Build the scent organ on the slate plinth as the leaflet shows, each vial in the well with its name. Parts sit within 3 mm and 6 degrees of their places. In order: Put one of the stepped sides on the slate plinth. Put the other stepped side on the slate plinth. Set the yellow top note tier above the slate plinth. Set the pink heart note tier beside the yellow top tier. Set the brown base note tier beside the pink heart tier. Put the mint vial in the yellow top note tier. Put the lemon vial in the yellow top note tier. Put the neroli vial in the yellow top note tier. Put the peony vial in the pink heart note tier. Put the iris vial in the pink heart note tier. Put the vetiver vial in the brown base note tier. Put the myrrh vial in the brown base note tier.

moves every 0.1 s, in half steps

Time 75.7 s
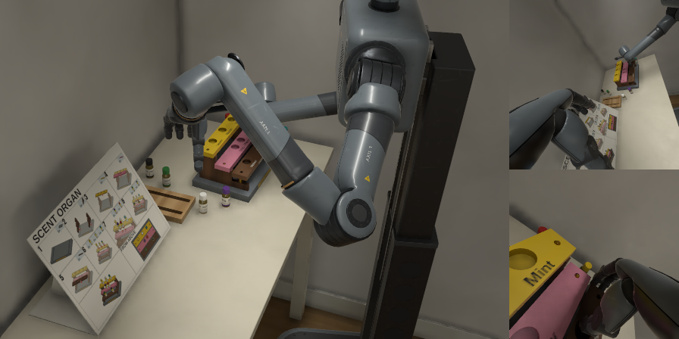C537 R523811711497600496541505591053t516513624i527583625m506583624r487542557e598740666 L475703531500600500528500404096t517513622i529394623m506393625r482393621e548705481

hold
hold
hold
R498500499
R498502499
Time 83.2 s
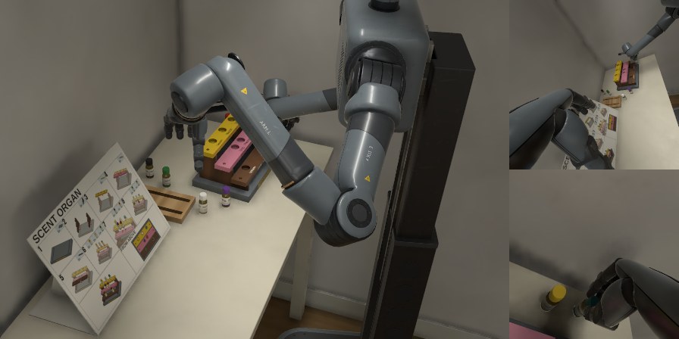C537 R539816729500600500556500583013t516529623i525558625m506560624r487540563e601738670 L475703531500600500528500404096t517513622i529394623m506393625r482393621e548705481

R498458499500496500500
R494426498500488500500r500500497
R483402493499478502500e537482511
R465390485500468500500t502513497i499492497m500493497r500500497e530482521
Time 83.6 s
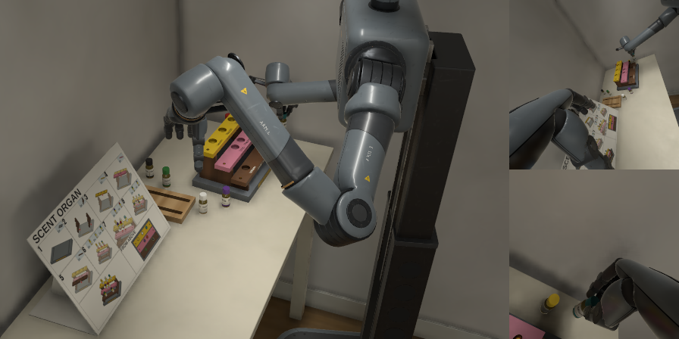C537 R536799728499600500545500589013t516529623i524558625m506560625r487540560e606736670 L475703531500600500528500404096t517513622i529394623m506393625r482393621e548705481

R440394477500460500500t502515496i499491497e510488528
R417410471498456499500t502516496m500492497r500501498e485496535
R397432465498456499500e462502538
R384454460500456500500r500501499e443508537
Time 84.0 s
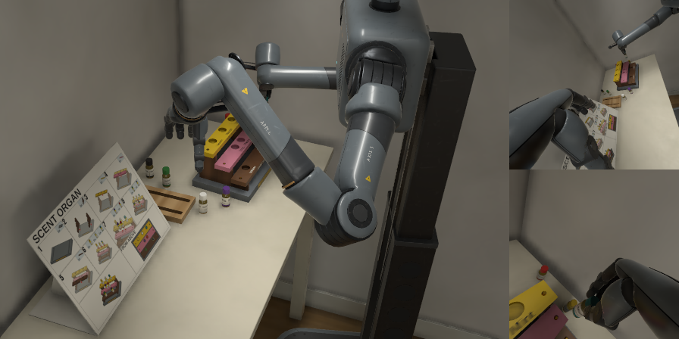C537 R517781721499600500514500599013t516530624i524558625m506559625r487541558e604735678 L476703531500600500528500404096t517513622i529394623m506393625r482393621e547705481

R383472459500460500500r500501499e432512532
R391488460500466500500e429512524
R415500471499474502500e442508514
R451512482499486502500e467504506
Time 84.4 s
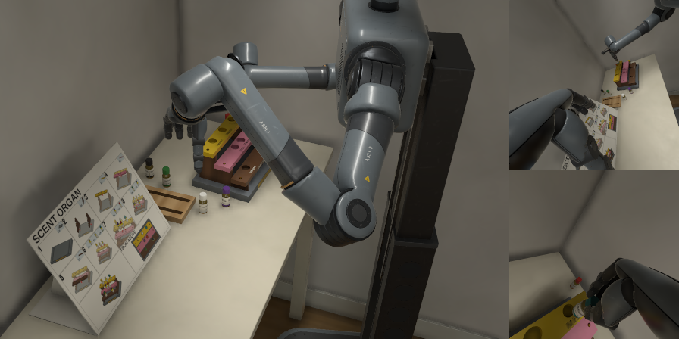C537 R496779714500600500491500600013t516530624i524558625m506559625r487542557e590737683 L475703531500600500528500404096t517513622i529394623m506393625r482393621e548705481

R480516491499494502500
R493510497499496502500
R498504499
hold
hold
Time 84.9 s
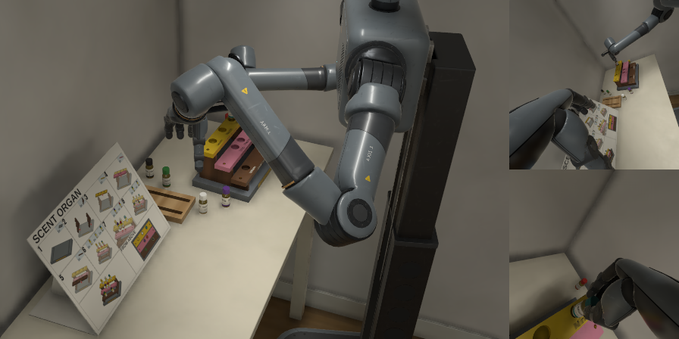C537 R494781713499600500489500599013t516530624i524558625m506559625r487542557e588737683 L476703531500600500528500404096t517513622i529394623m506393625r482393621e547705481

hold
R499504502
R498508504501500498500
R498510504
